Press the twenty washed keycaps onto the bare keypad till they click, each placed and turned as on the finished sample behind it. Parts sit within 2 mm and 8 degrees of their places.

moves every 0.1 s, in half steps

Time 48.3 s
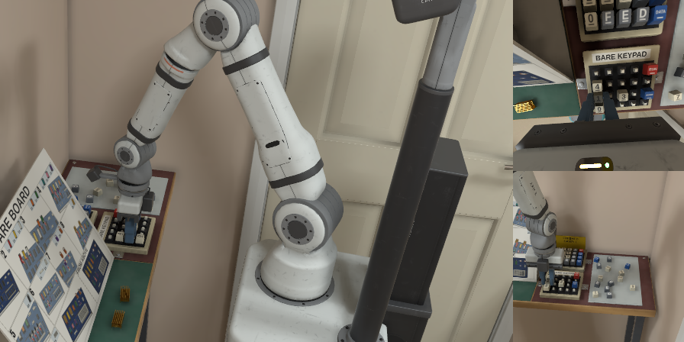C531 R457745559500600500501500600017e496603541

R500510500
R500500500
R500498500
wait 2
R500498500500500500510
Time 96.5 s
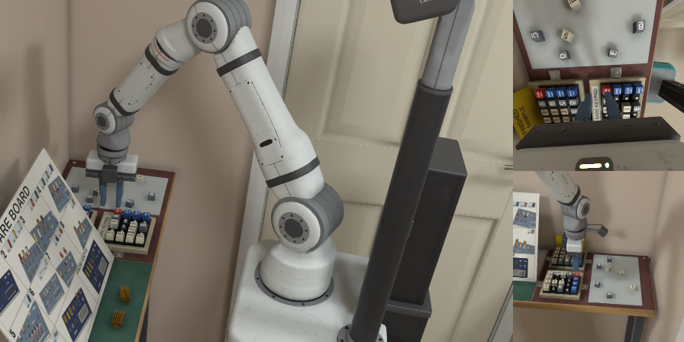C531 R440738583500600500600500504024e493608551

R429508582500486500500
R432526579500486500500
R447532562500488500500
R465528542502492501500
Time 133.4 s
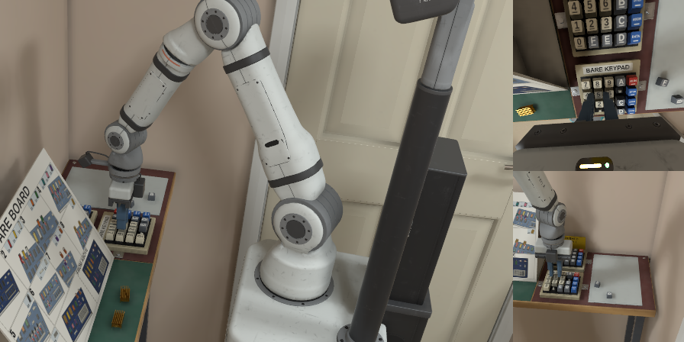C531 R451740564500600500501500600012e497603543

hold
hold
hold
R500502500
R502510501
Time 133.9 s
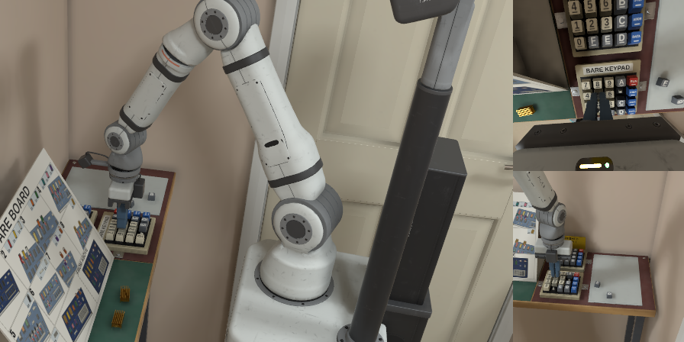C531 R451741564500600500501500600004e497603543

R502518501
R500520500
R500520500
R500522500
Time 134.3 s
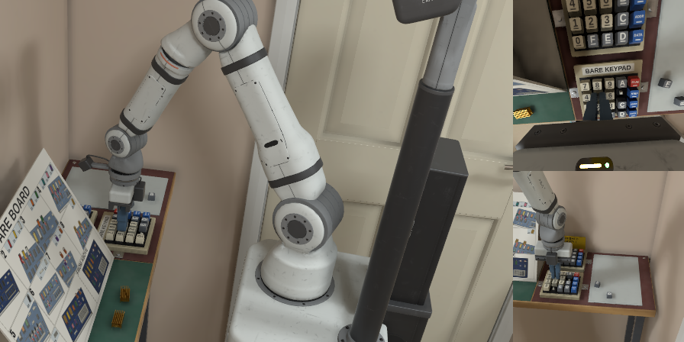C531 R451742564500600500501500600004e495605544

R500524500
hold
hold
R500504500
R501488502500498500520
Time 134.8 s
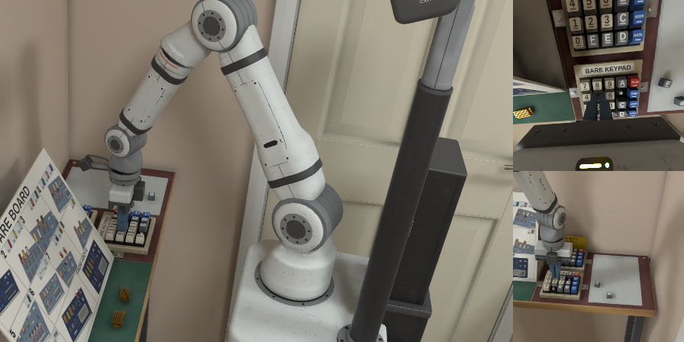C531 R451742565500600500501500600004e496604543

R504478514
R508476529
R512488560500498500500
R518498584500496500500
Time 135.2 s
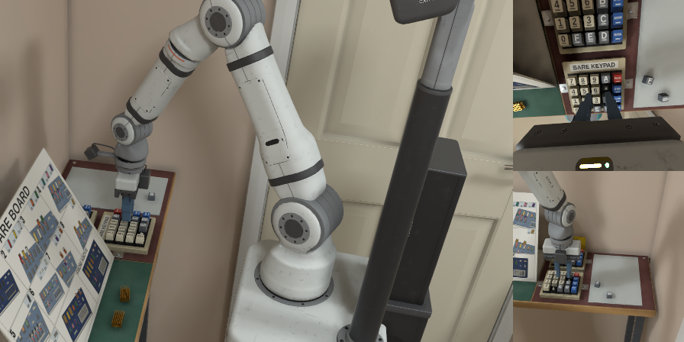C531 R453739574500600500499500600024e499603546

R523500596500496500500
R525500596500496500500
R524500594502494499500
R522506593502494499500
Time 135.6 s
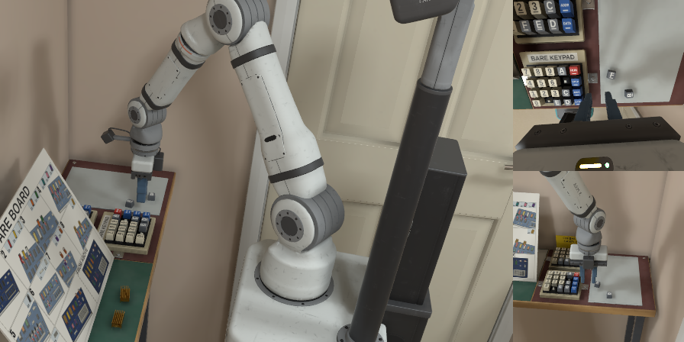C531 R458739595500600500495500600024e502606556

R519518586
R516528575500498500500
R512528553
R507520533502498501500
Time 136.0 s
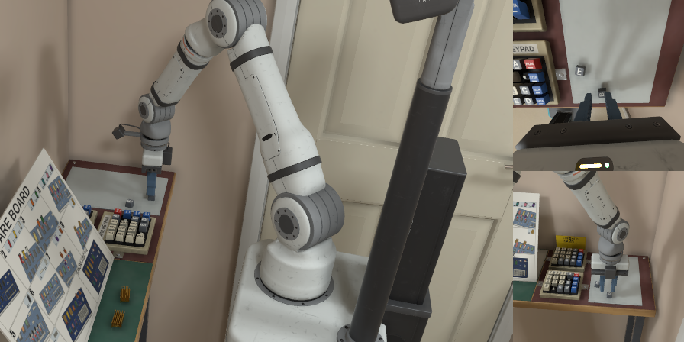C531 R462744609500600499494501600024e502612567

R504510514
R501502504
hold
R500500500
R500502500
R500510500
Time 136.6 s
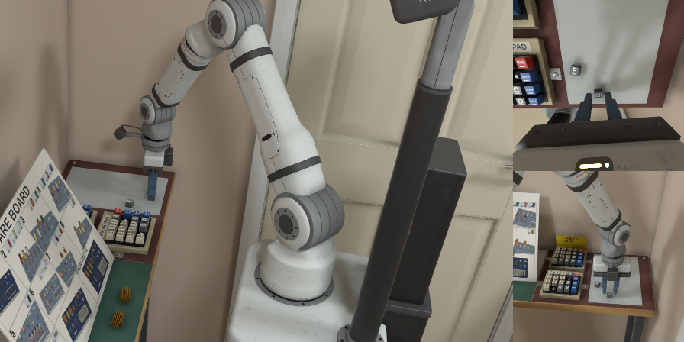C531 R462745610500600500493500600024e501613568

R500520500
R500522500
R500516500
R500508500
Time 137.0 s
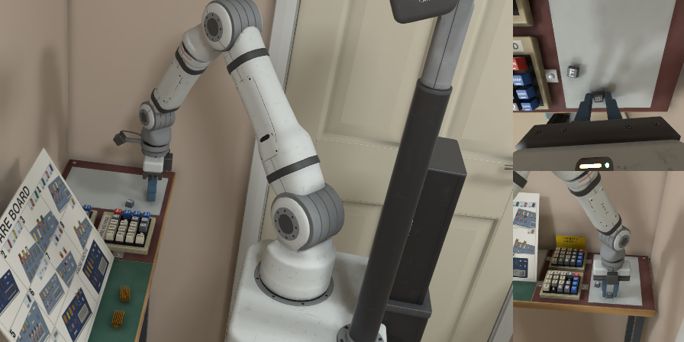C531 R462749610500600500493500600024e500615570

hold
hold
R500500500500500500476
hold
hold
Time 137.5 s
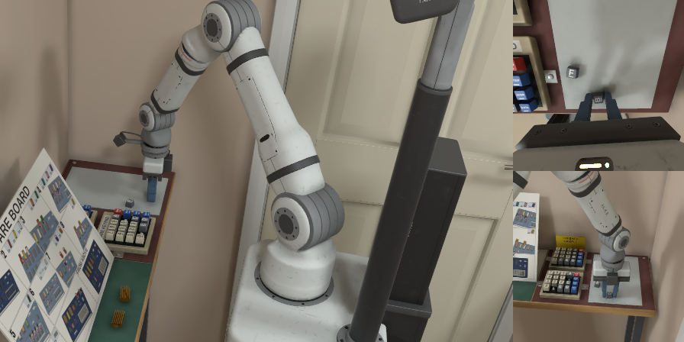C531 R462750610500600500493500600020e499615570

hold
hold
hold
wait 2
R501482498
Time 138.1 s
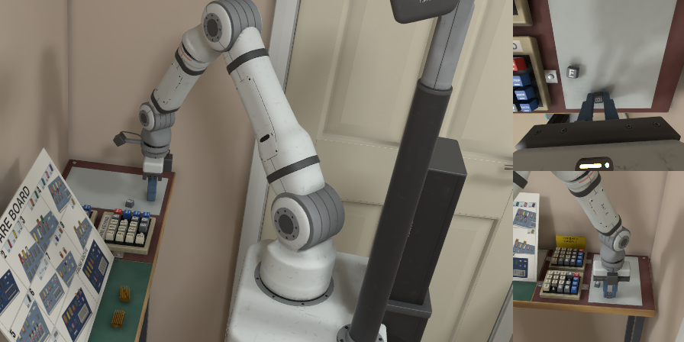C531 R462749610500600500493500600017e500615570

R501464498500502500500
R497452489500514500500
R494454476500532500500
R486468454500560500500
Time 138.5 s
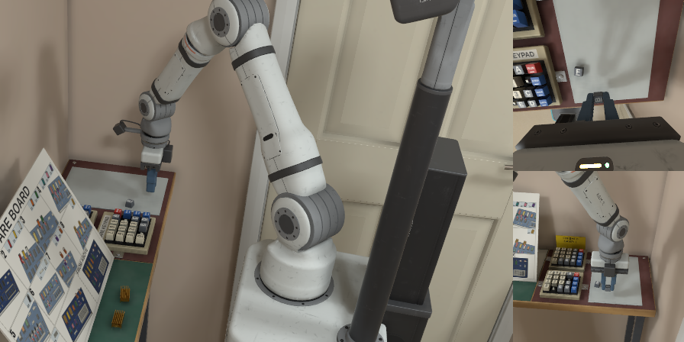C531 R461741608500600500505500600017e503610565

R480484436498586499500
R476494429498598499500
R476498429500600500500
R479500428500598500500
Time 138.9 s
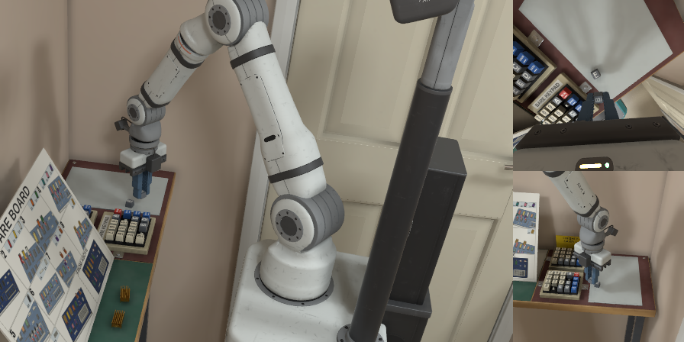C531 R456738593500600500568499573017e501606556

R478500430499596502500
R481500434498590501500
R483502443498580501500
R488506461500558500500
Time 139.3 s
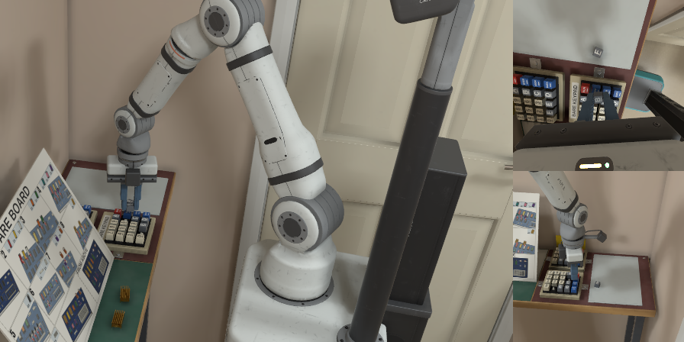C531 R452739579500600500599500515017e499605549

R492510477500536500500
R497508489
hold
R500500500500500500500
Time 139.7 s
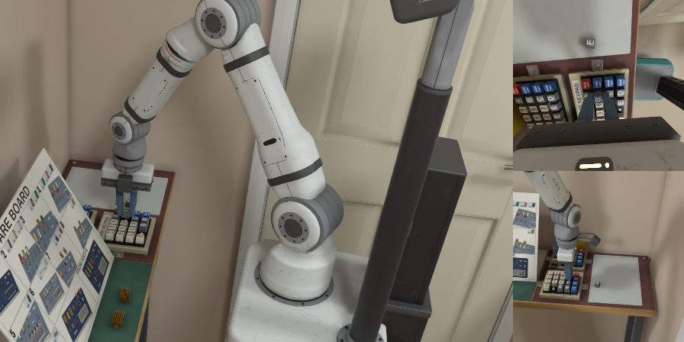C531 R451740576500600500600500499017e498605548

R500500500
hold
hold
R500508500
R500514500
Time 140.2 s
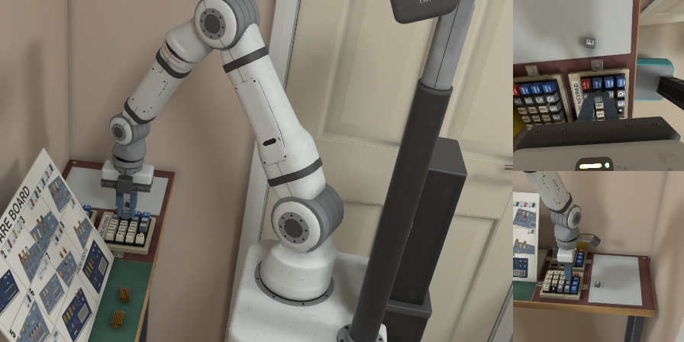C531 R451741576500600500600500499017e497605549

R500512500
R502504501500500500510
R502502501500500500504
hold
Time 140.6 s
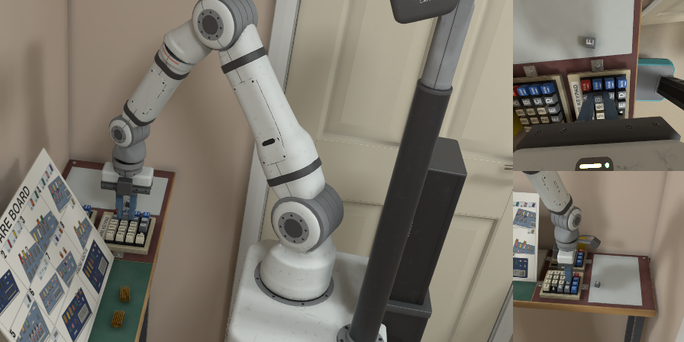C531 R451742576500600500600500499021e496606549

hold
R502500501
R500492500
R500486500
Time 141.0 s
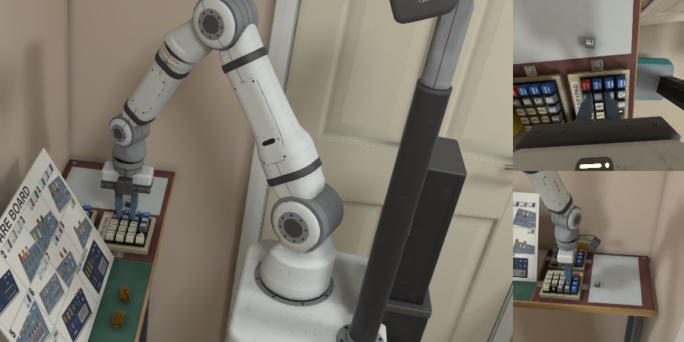C531 R451741576500600500600500499021e497606549

R500488500
hold
hold
R500500500500500500486
hold
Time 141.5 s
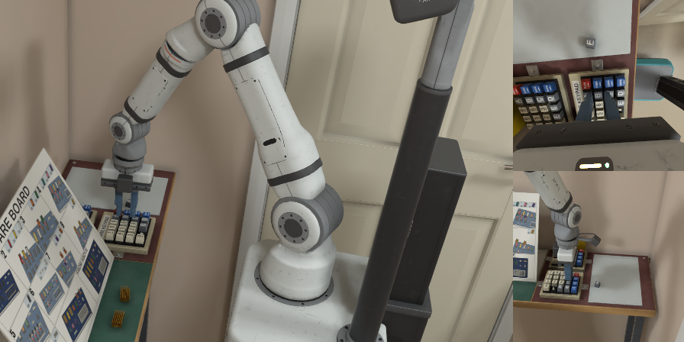C531 R451740576500600500600500499021e497605548

hold
hold
hold
hold
hold
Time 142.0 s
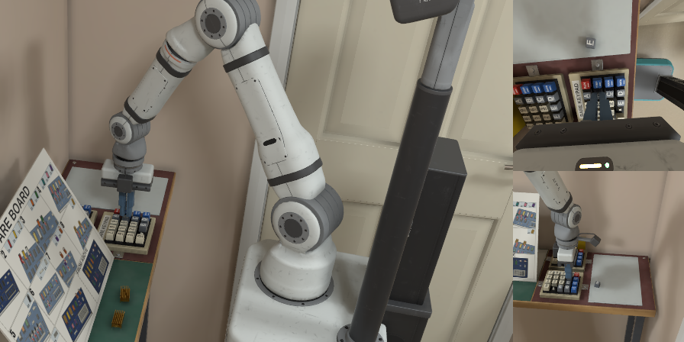C531 R451740576500600500600500499004e497605548

R500508500
R500518500
R500522500
R500520500
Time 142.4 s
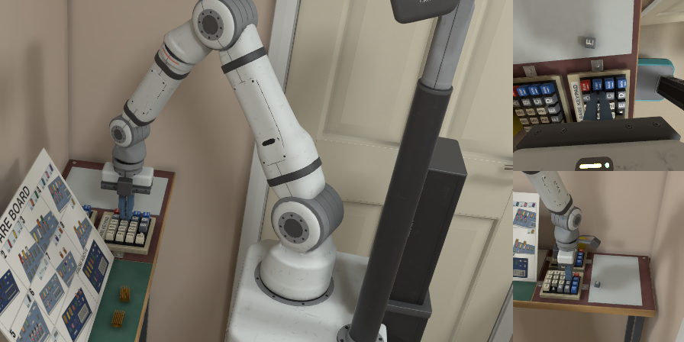C531 R451742576500600500600500499004e496606549

R500522500
R500524500
hold
hold
R501504498
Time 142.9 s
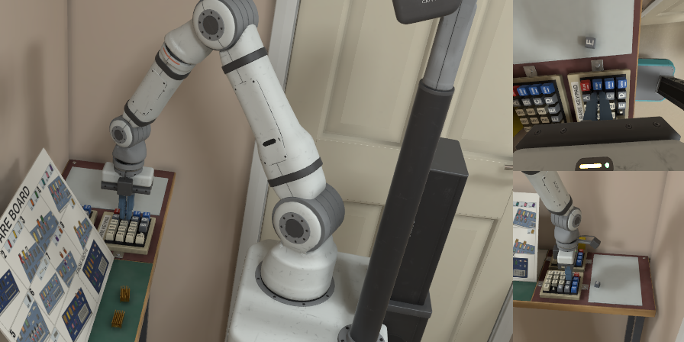C531 R451742576500600500600500499004e496606549

R500488500498500499520
R501478513500504500500
R500478531500508500500
R496492559500514500500
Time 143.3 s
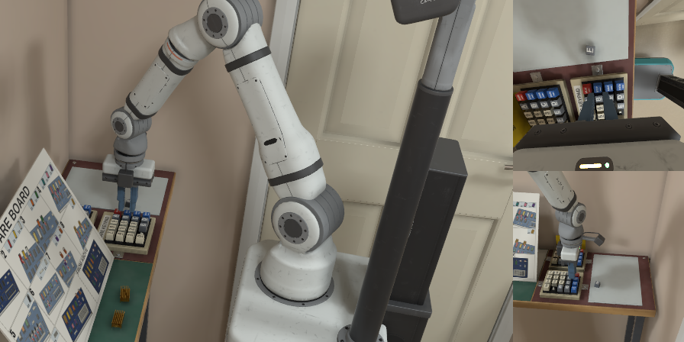C531 R451739580500600500600500495020e498605550

R494504579500520500500
R496518582500522500500
R497526572500520500500
R498526553502514501500
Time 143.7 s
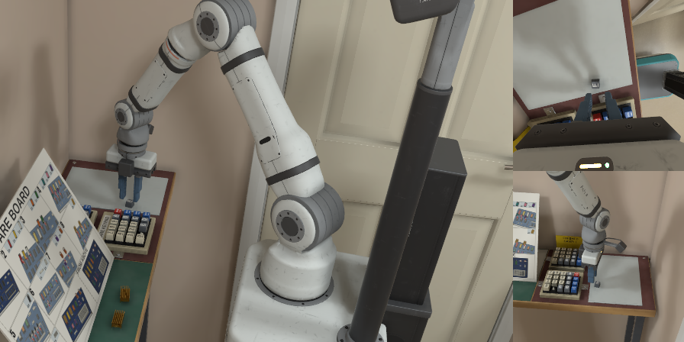C531 R450743597500600499598500480024e496611560

R499520533502508501500
R500510515
hold
hold
hold
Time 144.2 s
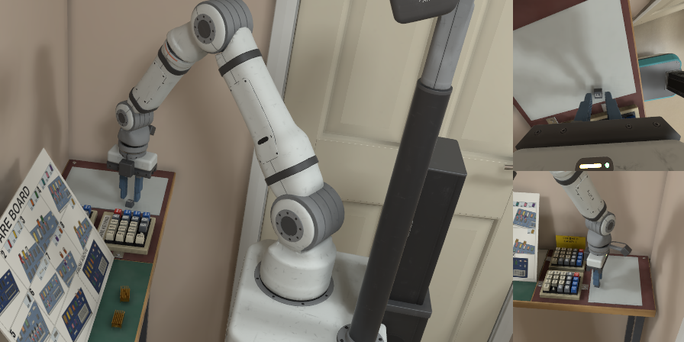C531 R450745600500600500597500478024e495613563

R500510500500502500500
R500520500
R498522499
R500516500
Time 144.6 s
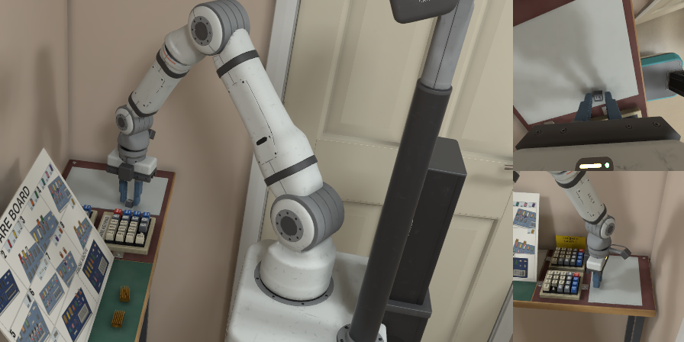C531 R450748600500600500597500477024e493615564

R500510500
hold
hold
R501498498500500500476
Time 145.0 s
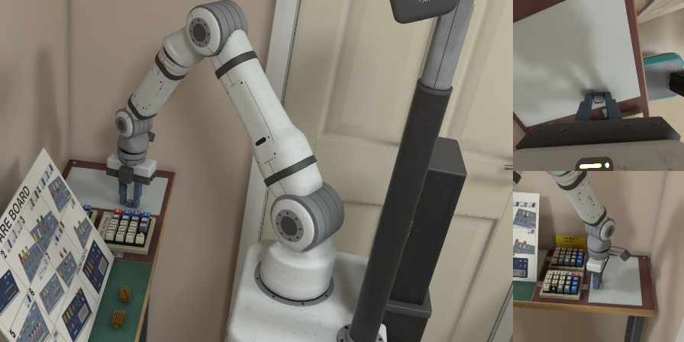C531 R450750600500600500597500477024e493616564

hold
R500500500
hold
hold
hold
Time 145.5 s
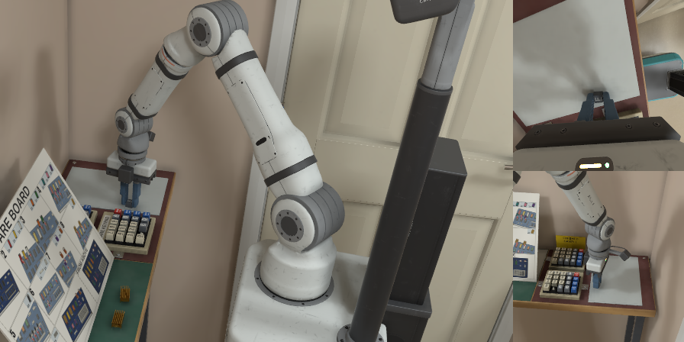C531 R450749600500600500597500477017e493616564

R500484500
R501464498
R506450485500498500500
R513452468500494500500
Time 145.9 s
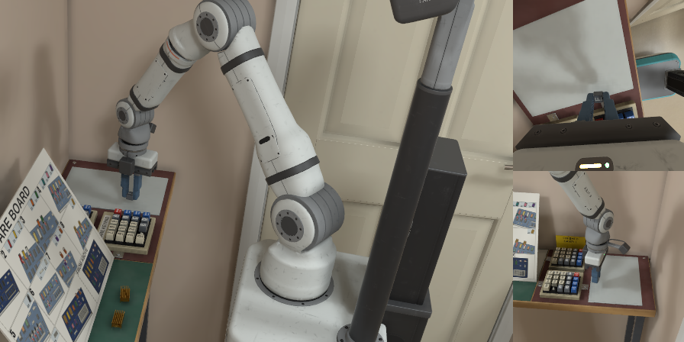C531 R450741597500600500598500478017e496612561

R521468439500490500500
R530486417500486500500
R532496407500482500500
R532500407498482499500
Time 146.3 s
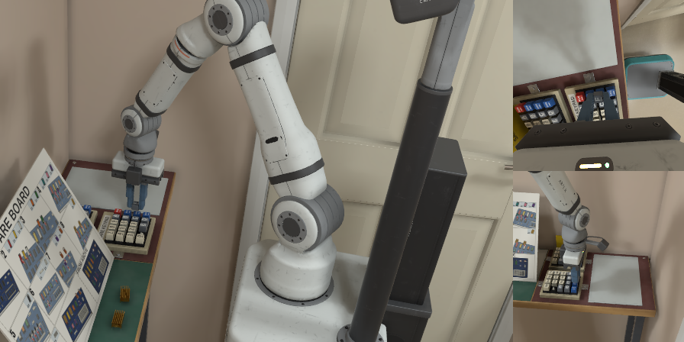C531 R457738580500600501599500489017e501604551

R531500413498484499500
R527500425498488499500
R520506445500490500500
R511510468500494500500
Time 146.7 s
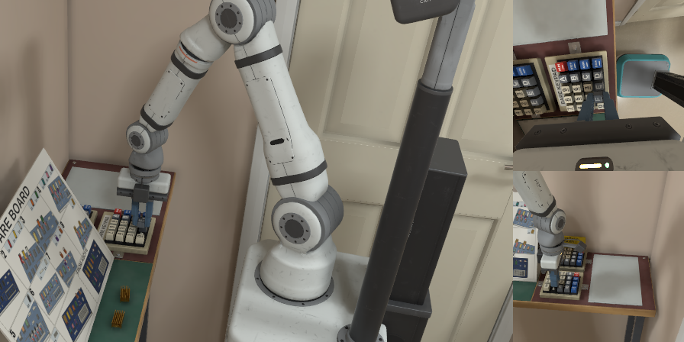C531 R462739565500600501600500498017e504600543

R506508487
hold
hold
R500500500
R500502500
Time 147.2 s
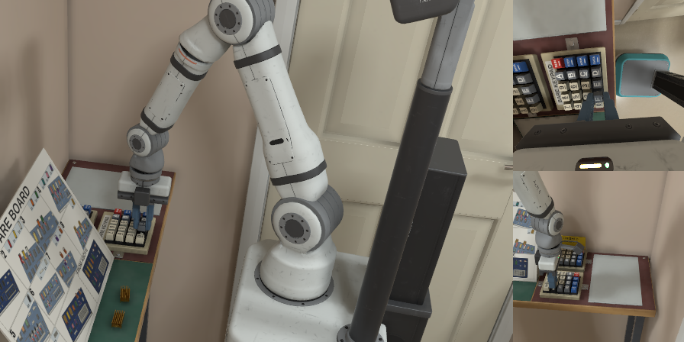C531 R462740564500600500600500498017e503600543

R500508500500498500500
R501514498
R501512498
R500504500500500500510
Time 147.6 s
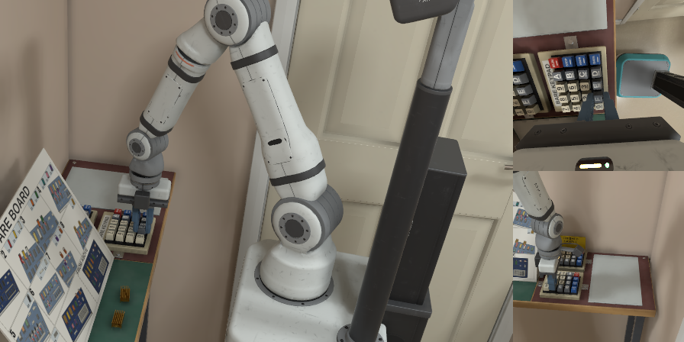C531 R462742564500600500600500499017e502601543

R500502500500500500504
hold
hold
hold
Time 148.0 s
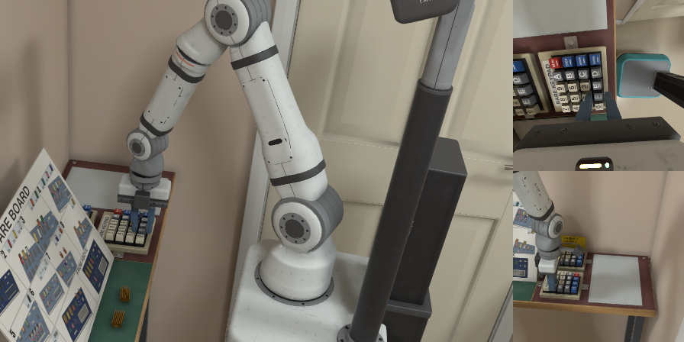C531 R462742564500600500600500499021e502601543

hold
R500500500
R500492500
R500486500
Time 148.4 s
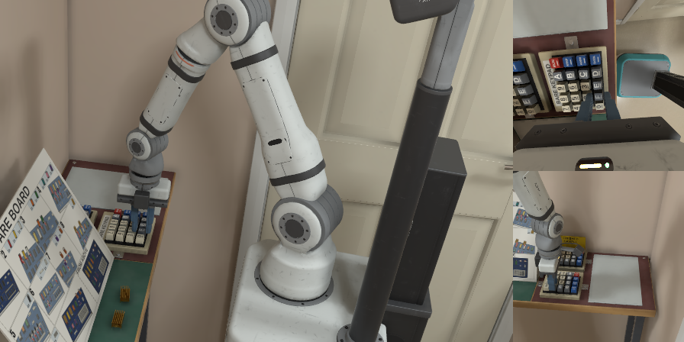C531 R462742564500600500600500499021e502601543

R502488501
hold
R500500500
hold
R500500500500500500486
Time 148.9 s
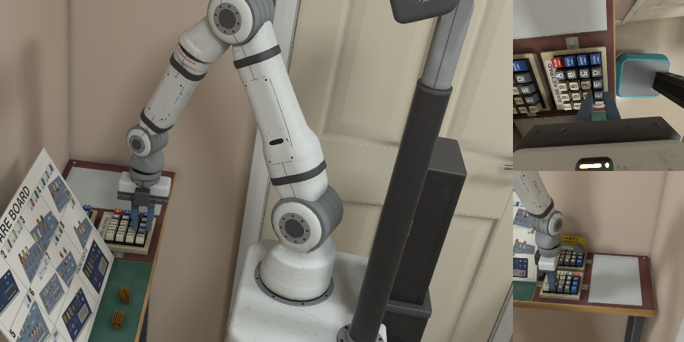C531 R462740564500600500600500499021e503600543

hold
hold
hold
hold
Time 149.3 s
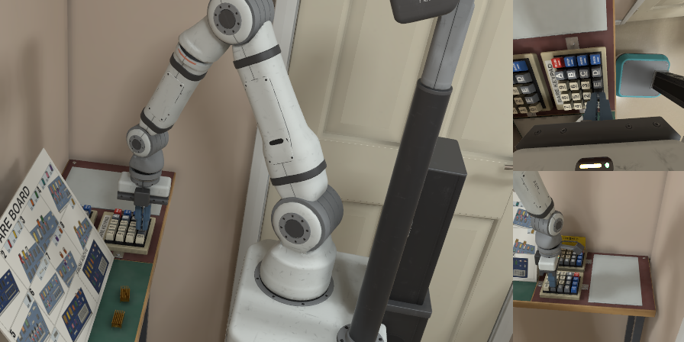C531 R462740564500600500600500499004e503600543

R500508500
R500518500
R500522500
R500520500
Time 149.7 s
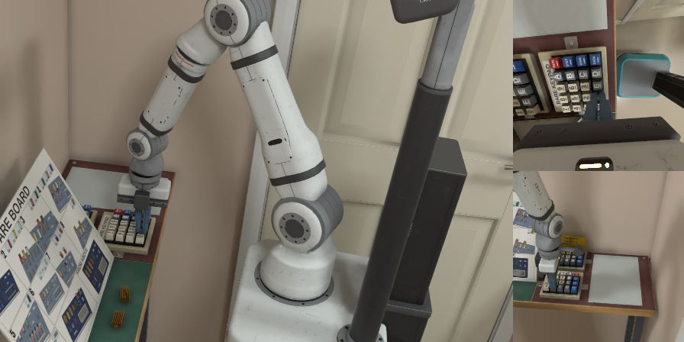C531 R462742564500600500600500499004e501601544

R500522500
R500524500
hold
hold
R500504500
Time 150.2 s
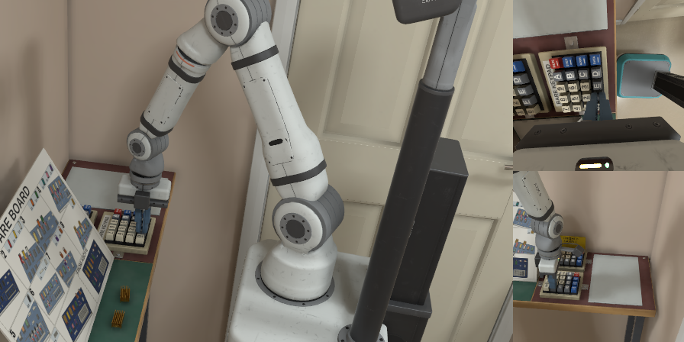C531 R462742564499600500600501499004e501601544

R501486502498500499540
R504474509500500500540
R511466520500500500540
R517452536500500500540
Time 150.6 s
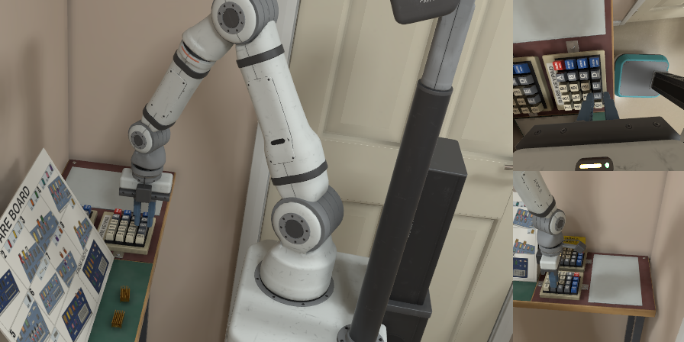C531 R463738566500600500600500499022e505599543

R521438552500500500540
R525434553500500500540
R520442547500500500540
R514460533
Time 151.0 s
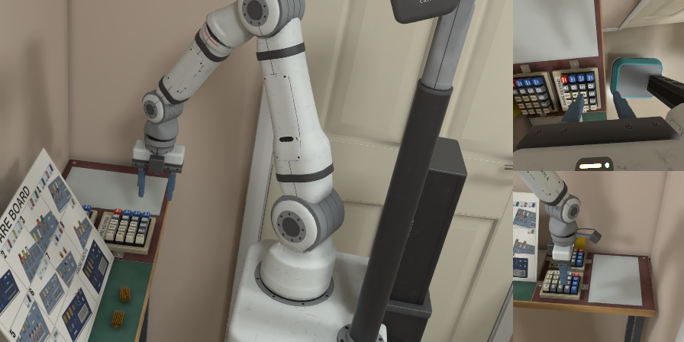C531 R468724577499600499600501499058e517594542

R509476519
R504488509
hold
R500502500
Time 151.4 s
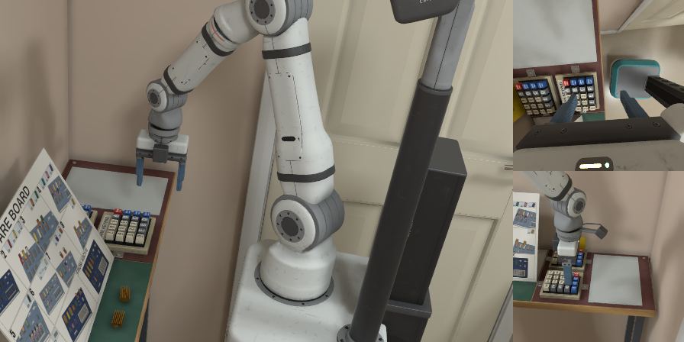C531 R469721580500600499600500499080e519594541

hold
hold
hold
hold
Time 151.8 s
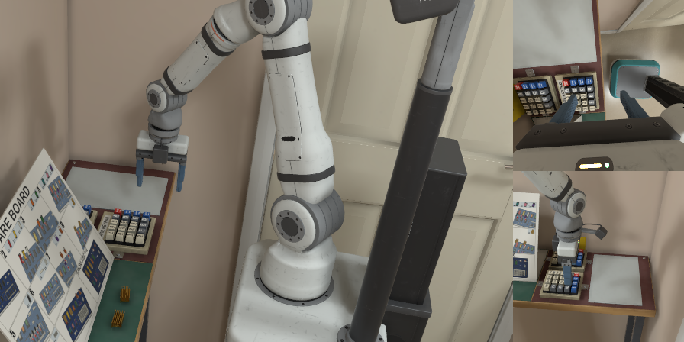C531 R469721580500600500600500499080e519594541

hold
hold
hold
hold
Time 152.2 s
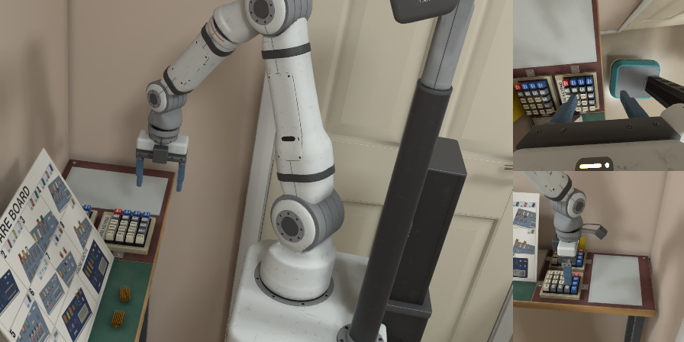C531 R469721580500600500600500499080e519594541

done
